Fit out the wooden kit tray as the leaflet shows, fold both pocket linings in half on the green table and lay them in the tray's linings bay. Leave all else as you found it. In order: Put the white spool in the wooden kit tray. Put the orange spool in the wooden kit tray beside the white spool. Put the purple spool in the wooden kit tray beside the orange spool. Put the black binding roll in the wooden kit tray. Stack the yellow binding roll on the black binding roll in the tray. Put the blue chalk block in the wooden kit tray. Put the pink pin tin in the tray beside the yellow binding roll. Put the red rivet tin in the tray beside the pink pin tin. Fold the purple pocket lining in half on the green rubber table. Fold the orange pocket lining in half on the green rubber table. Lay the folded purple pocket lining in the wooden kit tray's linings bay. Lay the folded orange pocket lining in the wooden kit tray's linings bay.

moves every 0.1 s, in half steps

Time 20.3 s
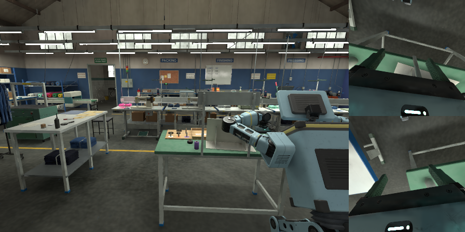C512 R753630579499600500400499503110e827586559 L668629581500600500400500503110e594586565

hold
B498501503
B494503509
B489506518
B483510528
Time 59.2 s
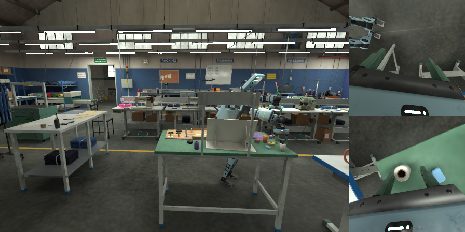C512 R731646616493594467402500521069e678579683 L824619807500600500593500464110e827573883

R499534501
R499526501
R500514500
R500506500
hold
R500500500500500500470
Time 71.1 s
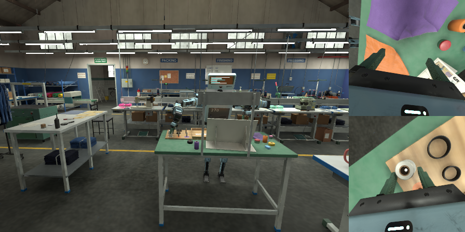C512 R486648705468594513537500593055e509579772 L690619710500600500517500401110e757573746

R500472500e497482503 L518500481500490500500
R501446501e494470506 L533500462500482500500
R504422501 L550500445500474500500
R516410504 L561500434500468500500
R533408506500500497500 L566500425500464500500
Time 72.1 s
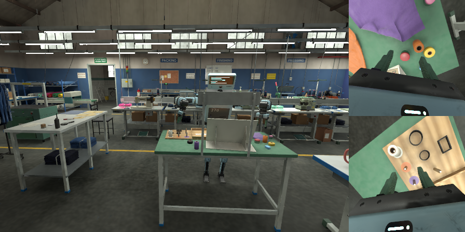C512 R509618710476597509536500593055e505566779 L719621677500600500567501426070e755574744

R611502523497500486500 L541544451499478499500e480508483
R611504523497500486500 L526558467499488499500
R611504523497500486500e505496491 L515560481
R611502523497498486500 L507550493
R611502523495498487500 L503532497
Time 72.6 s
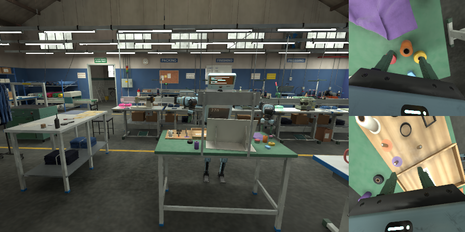C512 R538618715487599505535500594055e506566778 L726634669500600500575500433070e751579741

R611504523495500487500 L499516499
R609502522497500486500
R601502522498498487500e519494474
R590500519497498489500 L500500500
R564500514497500492500
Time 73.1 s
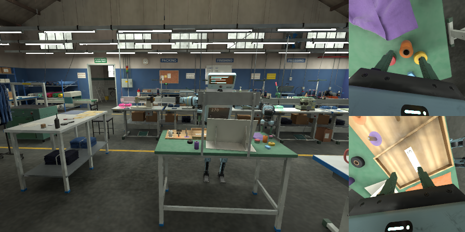C512 R566618721497600501534500594055e510566771 L726636669500600500575500433070e751579742

R538504509500500494500
R517500502
hold
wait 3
R500500500
hold
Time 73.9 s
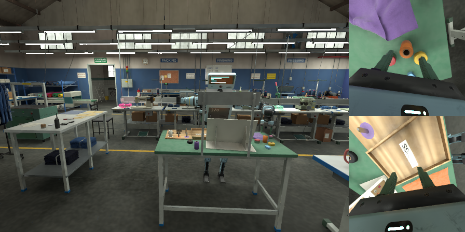C512 R571619722500600501534500594055e512566769 L726636669500600500575500433070e751579741

hold
R499500501
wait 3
L500510500
L497522500
L496536499501502501500
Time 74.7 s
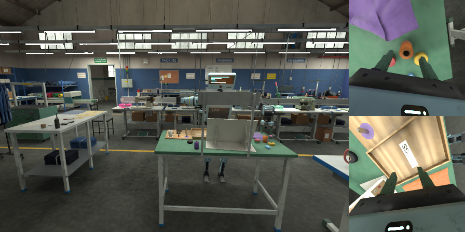C512 R571619722500600501534500594055e512567770 L725639669500600500575500433070e751580741

L496544499
L497546500
L500542500
L500534500
L499526501
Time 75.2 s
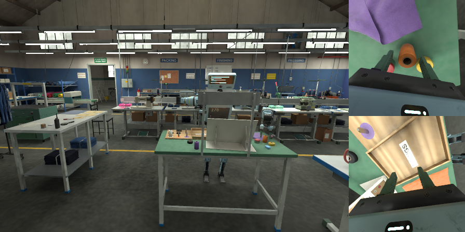C512 R571619722500600501534500594055e512566770 L725649669500600500574501433070e749585741

hold
L500504500
L500500500500500500470
hold
hold
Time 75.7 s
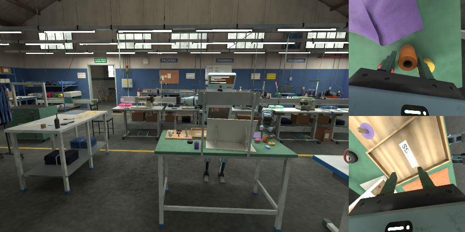C512 R571619722500600501534500594055e512566770 L725651669500600501574501433048e749586741

hold
L500500500500500500495
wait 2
L500490500
L500476500
L500452497
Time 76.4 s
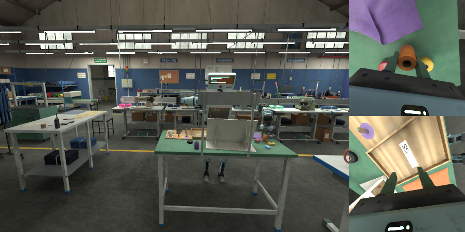C512 R571619722500600501534500594055e512567770 L725648669500600501574501433043e749585741

L497432500
L487416505
L475414509500502500500e507460498
L457424517500512500500
L438442524500526500500
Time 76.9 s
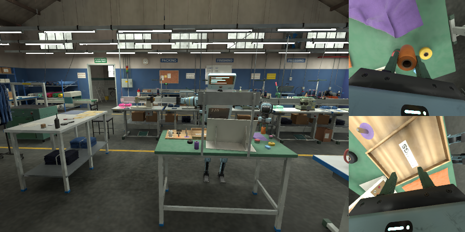C512 R571619722500600501534500594055e512567769 L717627672500600500570500428043e751577741

L421460527500534500500
L412484532501536499500
L407494533500536500500
L407498533500534500500e476496485
Re500494500 L417500532500530500500e473494485
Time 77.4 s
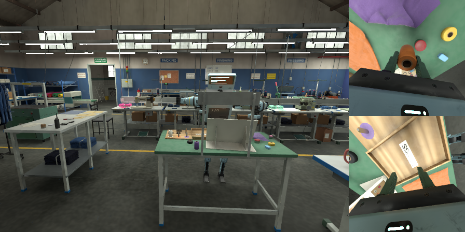C512 R571619722500600501534500594055e512567769 L694624680501600500543499410043e746575738

L430500527500526500500
L449500518501520501500
L469502512501512501500
L486500506
hold
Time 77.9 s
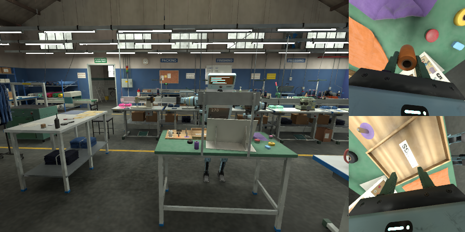C512 R571619722500600501534500594055e512566770 L684624684500600500531500405043e741575735

L500500500
hold
B500500499
B501498494
B503494485
B505489474
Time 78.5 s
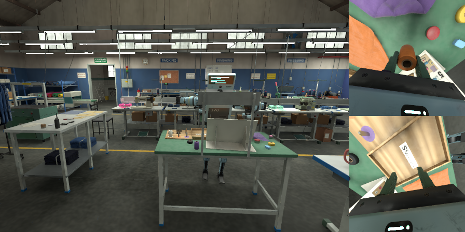C512 R568619724499600501536500593055e509566772 L680624683500600500529500404043e738575733

B507485463
B509482454
B510478446
B511475438
B512473432
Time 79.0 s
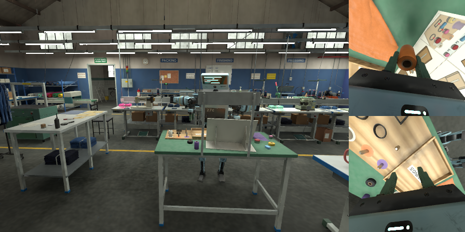C512 R539619735500600501553500585055e490566793 L642624675500600500511500401043e708575713

B513471427
R500500500 B514469423
B514469422
B513468421
B513468421
